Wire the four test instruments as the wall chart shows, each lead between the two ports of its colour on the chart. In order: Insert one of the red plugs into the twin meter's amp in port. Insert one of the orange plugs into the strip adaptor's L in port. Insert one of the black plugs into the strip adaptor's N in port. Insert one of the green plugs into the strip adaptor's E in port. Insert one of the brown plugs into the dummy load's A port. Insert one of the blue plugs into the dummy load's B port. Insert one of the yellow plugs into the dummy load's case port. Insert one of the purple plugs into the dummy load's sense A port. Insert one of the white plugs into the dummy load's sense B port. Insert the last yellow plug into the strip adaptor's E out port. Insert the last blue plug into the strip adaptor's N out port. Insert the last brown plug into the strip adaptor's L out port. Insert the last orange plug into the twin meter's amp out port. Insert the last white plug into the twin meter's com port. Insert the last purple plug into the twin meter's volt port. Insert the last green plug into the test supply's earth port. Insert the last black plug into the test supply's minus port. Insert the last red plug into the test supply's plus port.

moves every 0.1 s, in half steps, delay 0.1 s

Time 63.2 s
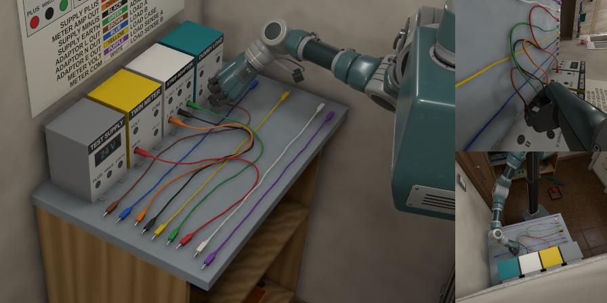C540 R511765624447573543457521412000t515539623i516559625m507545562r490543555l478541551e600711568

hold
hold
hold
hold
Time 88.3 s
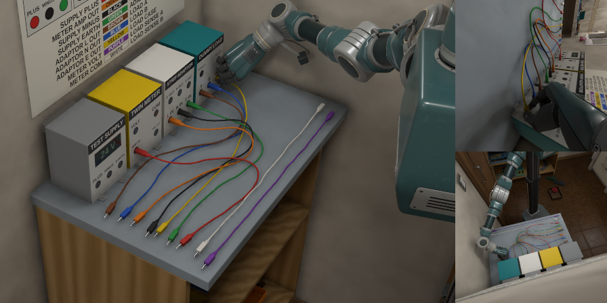C540 R516764646445571545456521413000t519540623i516559626m507545563r490543556l478541551e582699578

hold
hold
R495494498
R506494489t499521491i504473488
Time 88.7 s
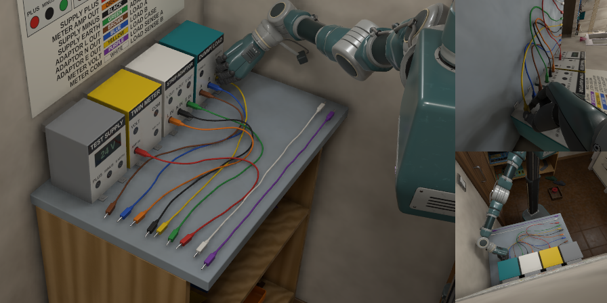C540 R516764646445571545456521413000t520540623i516559626m507545563r490543556l478541551e581698578

R509492485t500508497i501490497
R510488484501502502500t501500500i500501500
R514464483502508499500t500500499i499502500
R522436481504518498500t500500499i500503500
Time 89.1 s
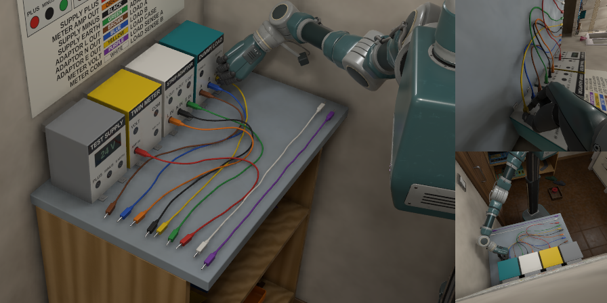C540 R516762644446570547454521414000t520537623i516559626m507545563r490543556l478541551e592704575

R533428481505536498500t499498500i499504500m500500501r500499501l500500501
R538440483505550498500t497494501i499505499m500498504r500498504l500499503
R543454483505558496500i499503499m500497505l501497504
R546466481506562495500t497496501m500500505r500499506l501498505
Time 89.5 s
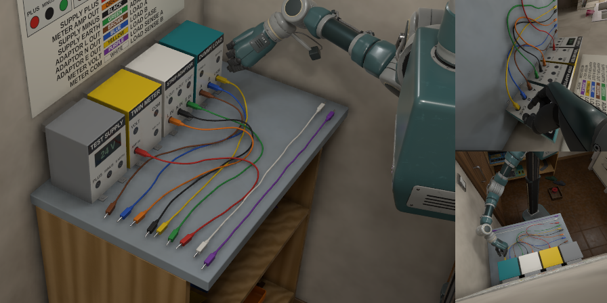C540 R525749641466569564430526434005t517533624i515564625m507543567r490541559l478540554e612707570

R549480477505564496500i500499500m500500503l500499503
R553488476503564497500t499498500i500499500m500500502r500500504l500500502e530534451
R555496475503564497500t499499500m499500502l500500502e512544444
R556500474503564497500m499500502r500500502e498548439
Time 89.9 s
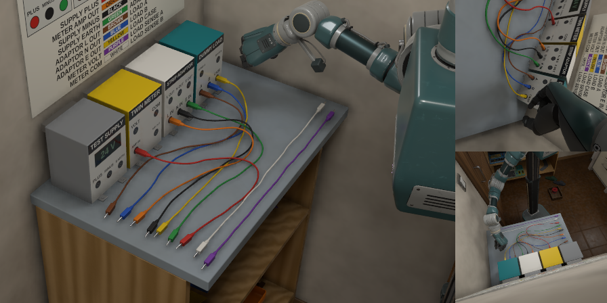C540 R535746638495568573411529466007t516531624i515564625m507543570r490541564l478539557e619711563

R560504472500564500500m500500502r500500502l501500502
R565506470500564504500m500500502
R577510467502564508500m500500502r500499501
R590516461504560514500m500500502
